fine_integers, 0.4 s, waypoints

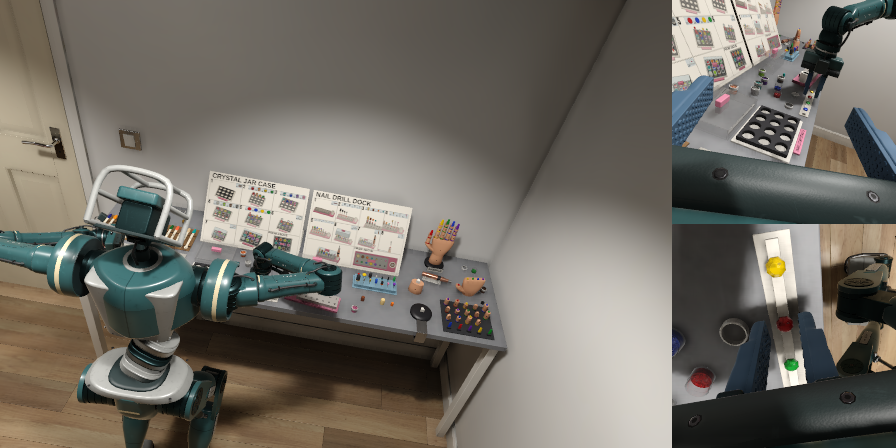R 334 -282 29, 0 -1 -100, -100 -8 0, 25. L 352 154 187, 25 -97 0, -97 -25 1, 110. Base. Camera -845 -467 1369, 78 -3 -63, 9 -98 16
33358,-28220,2879,23038,-21295,78,2478,35173,15383,18680,13986,-10628,13871,11000,0,0,0

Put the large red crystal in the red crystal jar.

33252,-28256,1991,23052,-21285,68,2478,35169,15355,18710,13986,-10632,13874,11000,-20,-17,-1
